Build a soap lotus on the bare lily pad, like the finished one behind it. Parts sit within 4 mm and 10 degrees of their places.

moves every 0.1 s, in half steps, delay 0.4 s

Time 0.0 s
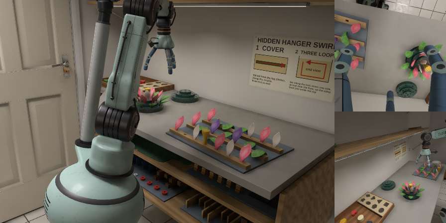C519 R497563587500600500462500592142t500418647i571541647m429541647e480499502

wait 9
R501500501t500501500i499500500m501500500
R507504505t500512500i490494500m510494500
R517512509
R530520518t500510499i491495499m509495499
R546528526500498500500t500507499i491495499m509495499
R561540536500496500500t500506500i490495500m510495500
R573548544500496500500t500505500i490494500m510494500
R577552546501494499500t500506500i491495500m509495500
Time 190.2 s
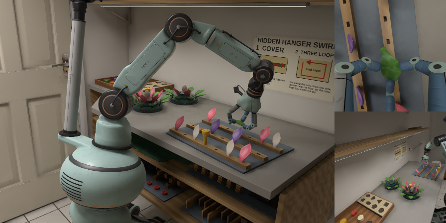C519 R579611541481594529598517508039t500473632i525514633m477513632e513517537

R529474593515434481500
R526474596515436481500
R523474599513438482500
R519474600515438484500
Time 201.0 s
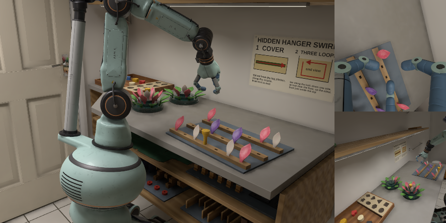C519 R552583568526588539595483474047t500469632i527516632m473516633e454496546

R513514399526560514500
R511516400529558514500
R509518397531558515500
R509520397532558517500
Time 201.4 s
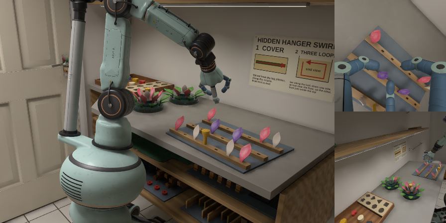C519 R555585546536584540573501432047t500469632i527516632m473516633e456496548

R508522400533558516500
R508524400536556516500
R507526398538554517500
R507528398536552516500
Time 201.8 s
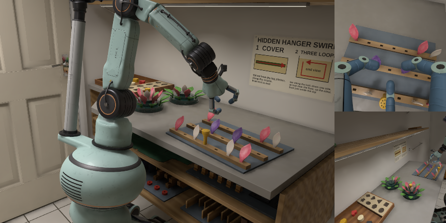C519 R557589521546579542530530410047t500469632i527516632m473516633e469497542

R507530398536550516500
R507530401531540513500
R508532406524528508500
R507528425513516505500
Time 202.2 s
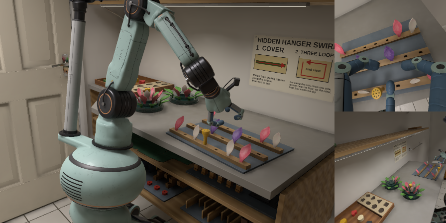C519 R559594498554572543488557419047t500469632i527516632m473516633e481499528

R508524449504508502500
R512524475
R516524491
R516518499500500500500
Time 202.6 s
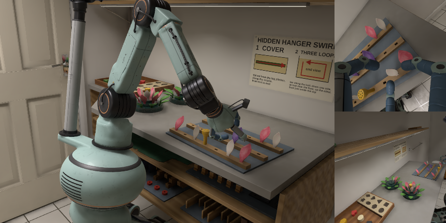C519 R560601479559568543467569436047t500469632i527516632m473516633e489505511

R510512505
hold
hold
R500500500
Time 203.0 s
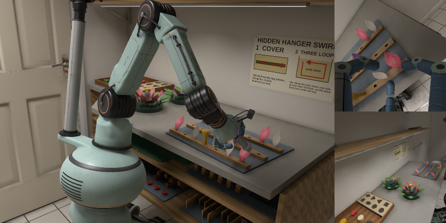C519 R563605475559568543466569437047t500469632i527516632m473516633e491507507

hold
R501502501
R511514509499502501500
R519528515497504503500
R521528516497504503500
R516520512
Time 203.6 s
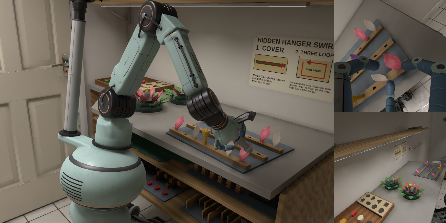C519 R564606476559568543466569437047t500469632i527516632m473516633e493508507

R512514508
R511512509
R508510506
R506506503
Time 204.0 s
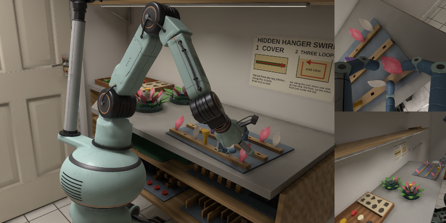C519 R567611478559570541464568436047t500469632i527516632m473516633e495509507

hold
hold
Rt500505500i495497500m505497500
Rt500511500i490494500m510494500
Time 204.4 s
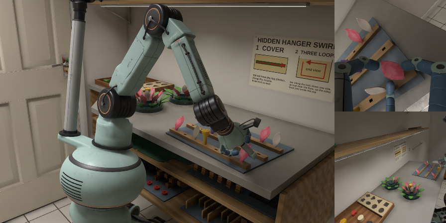C519 R570614480559570540463568436047t500469632i527516632m473516633e497510507

hold
Rt500500499i499499499m501499499
Rt500501497i496498496m503498496
Rt500502497i495497496m504498496
Rm504499498
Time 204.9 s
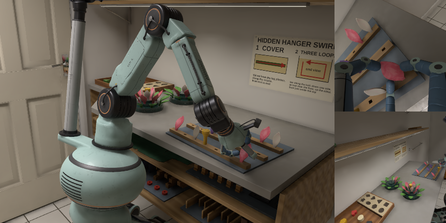C519 R570614480559570540463568436039t500473633i524514633m477514633e497510507

R500498500i495498498
R499494499
R499486499
R500480500
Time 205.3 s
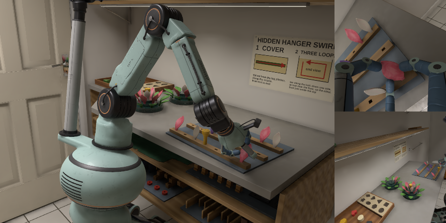C519 R570614480559570540463568436037t500474632i524514632m477513632e497510507

R500478500
R499478501
R499486501
R500494500
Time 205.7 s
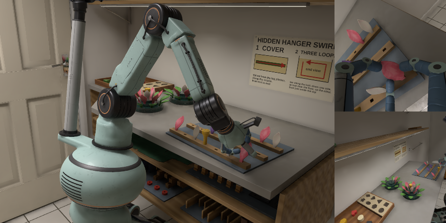C519 R570612480559570540463568436037t500474632i524514632m477513632e497510508

hold
hold
R500486500
R500470503
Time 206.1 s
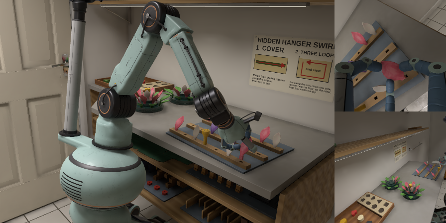C519 R570608480559570540463568436037t500474632i524514632m477513632e495508510

R501458510
R503452519497498500500
R507458540491494502500
R513466561484488504500
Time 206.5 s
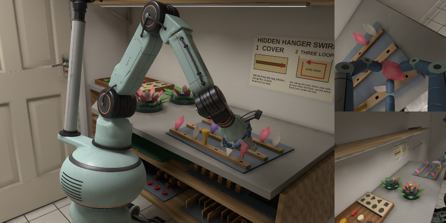C519 R570606480559570540463568436037t500474632i524514632m477513632e494508510

R516472583471476507500t500502500m504500498
R517478596461466511500
R517482598456456511500
R514484595456450511500
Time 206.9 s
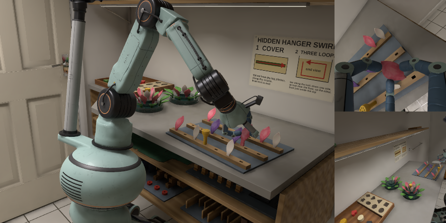C519 R571596488556573538466563430037t500474632i524514632m477513632e489503520

R513486591458446511500
R510490591461442511500
R509492592464438511500
R506492592468436510500
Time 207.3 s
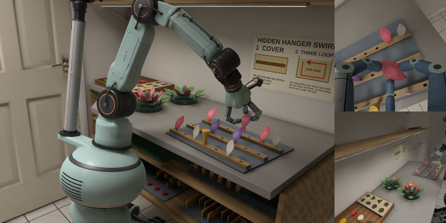C519 R575592509539588527488534407037t500474632i524514632m477513632e484500535

R505494591473434509500
R502496588476434509500
R499498588478432509500
R496498588484430509500
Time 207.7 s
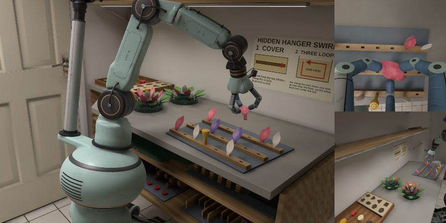C519 R576591526523596517525511404037t500474632i524514632m477513632e483501540

R495500586487428509500
R492500586488428508500
R489502586491428505500
R489502583494426505500
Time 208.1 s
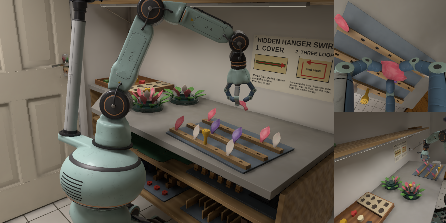C519 R576590546511599507569498428037t500474632i524514632m477513632e486502545

R487500580496424504500
R485502579497426503500
R484504577499426501500
R484504577501426501500
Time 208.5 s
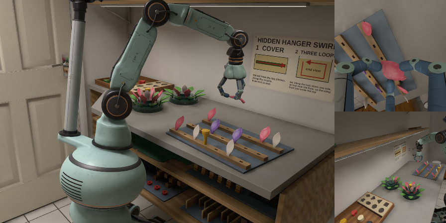C519 R574590565503600502597498476037t500474632i524514632m477513632e489504550

R481502574503426500500
R483502567501430499500
R491502541501456499500
R497502514
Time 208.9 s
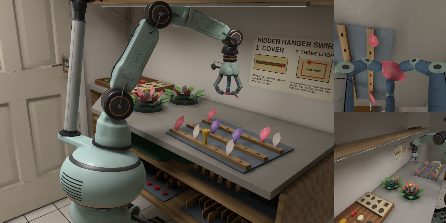C519 R571591582501600500595499533037t500474632i524514632m477513632e490506555

hold
Ri495497497m504501499
R498500504500496500500
R492502529500468497500
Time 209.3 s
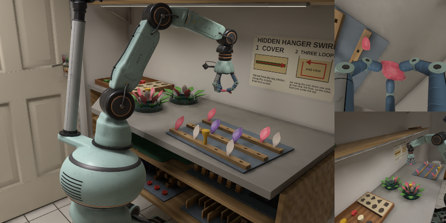C519 R568591594501600501573499568037t500474632i524514632m477513632e490507558

R485504555500440494500
R482504569502426493500
R479504568503426492500
R479504566503426489500
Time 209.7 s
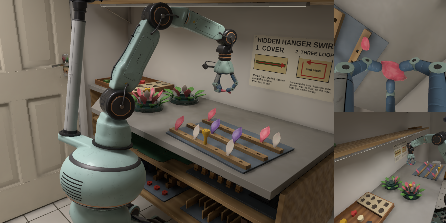C519 R568591595501600501571498571037t500474632i524514632m478514632e490507558

R479504566501424486500
R479504563501426483500
R479504563501426483500
R479504560499426482500i494498497m503500500
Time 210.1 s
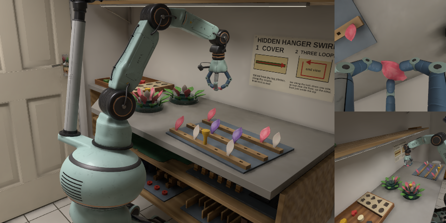C519 R564592609506600504523494597037t500474632i524514632m478514632e489508562

R479504560498426480500
R479504560497426476500
R479504557495428474500
R478504559493428471500
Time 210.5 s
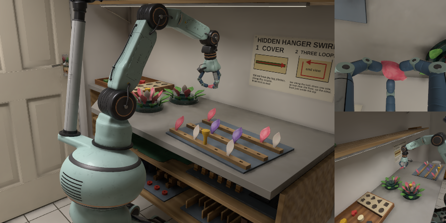C519 R559593624515598510466496594037t500474632i524514632m478514632e486507564

R478504559493430469500
R479504557491430467500i494497497m504499498
R479506554489432464500
R481506556487432463500
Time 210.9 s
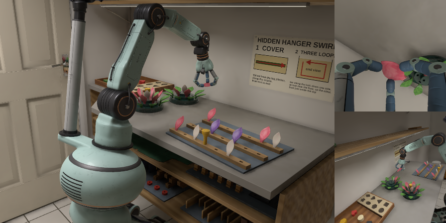C519 R555594637525595517422509562037t500474632i524514632m477514633e483507566

R479504554486434461500
R481504553483438458500
R481506553482442457500
R479506554481444455500
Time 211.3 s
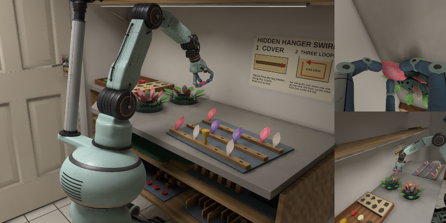C519 R551595650538589526407535513037t500474632i524514632m477514633e480507568

R478506559479446454500
R476508566481452455500
R476508571482460460500
R477510567487472471500
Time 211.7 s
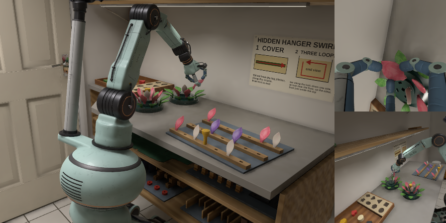C519 R547596662550579535428560466037t500474632i524514632m477514633e478508571

R481512556494484481500
R487516539498492491500
R493518525
R497518511501500499500
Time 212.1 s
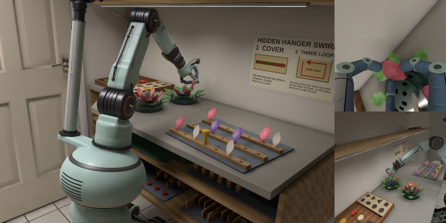C519 R542598678560567543468570436037t500474632i524514632m477514633e476512581

R498512504
R500508500
hold
hold
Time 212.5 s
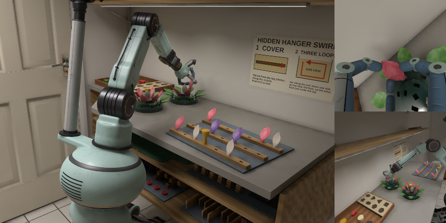C519 R540601684561566544473570434037t500474632i524514632m477514633e477516585

hold
R500502500
R499506501500498500500
R499510501500496500500
R499510501
R500508503
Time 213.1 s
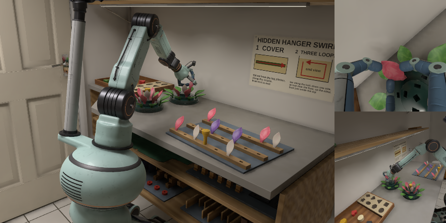C519 R540602685562565544473570434037t500474632i524514632m477514633e477516586

R500508503
R499508501
R499508501
R500508500
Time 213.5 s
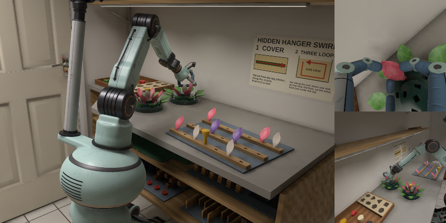C519 R539604685561565545474570434037t500474632i524514632m477514633e477517587

R500508500
R501510499
R500510500
R500510500
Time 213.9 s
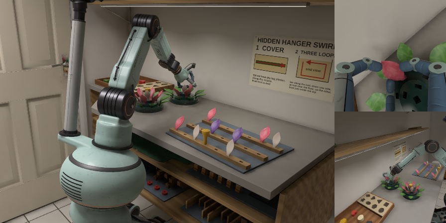C519 R539606685561565546474570434037t500474632i524514632m477514633e477518588

R500510500
R500508500
R500504500
R500500500
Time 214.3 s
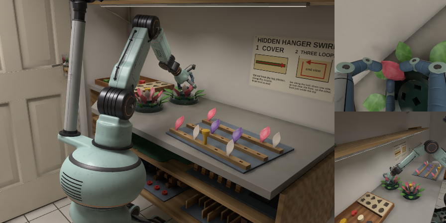C519 R539608685561565545474570434037t500474632i524514632m477513633e478519589

hold
hold
hold
hold
hold
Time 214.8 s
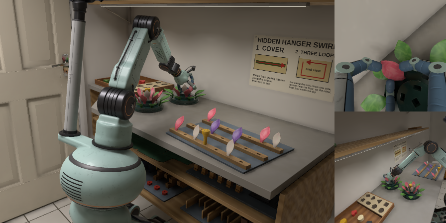C519 R539609685561565545474570434037t500474633i524514632m478513632e478519589

Ri495499498m503500499
Rt500501499i498499499m502500499
Rt500499500i501500500m499500500
R501500499t500497500i502501500m498501500
Rt500496500i503502500m496502500
Ri502501500
Rt500498500
hold
Rt500499500
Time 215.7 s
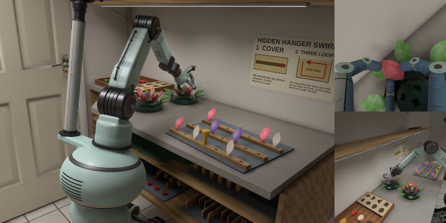C519 R539609685561565545474570434039t500473633i525514632m477513632e478519589

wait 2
R499498499
R496496496
R492490494
R488486490
R484484488
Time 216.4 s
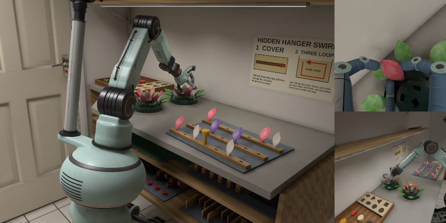C519 R539609685561565545474570434046t500469632i527515632m474515632e478519589

R482480487
R470468476
R458454463500500503500t500501500i498499500m502499500
R459452453501502507500t500511500i491495500m509495500
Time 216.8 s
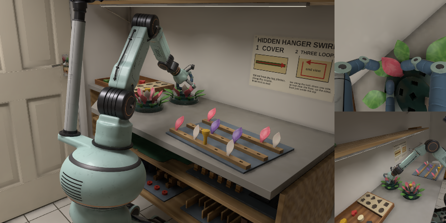C519 R537606683561565546474571434046t500469632i527515632m473515632e476516586

R472460446502506511500
R493472436502510520500t500505500i496498500m504498500
R510484428502514528500t500502500i497498500m503498500
R521494429503518536500t500498499i499499499m501499499
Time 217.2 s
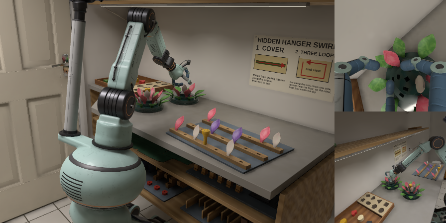C519 R530599677560565546473571434044t500470632i526515632m475515632e473511580

R525500436503522541500t500499500i499500500m501500500
R531502439501526545500t500500499i498499500m501499500
R532504438499530547500t500501501i500500501m500500501
R534504433497534549500t500501500i499499500m501499500
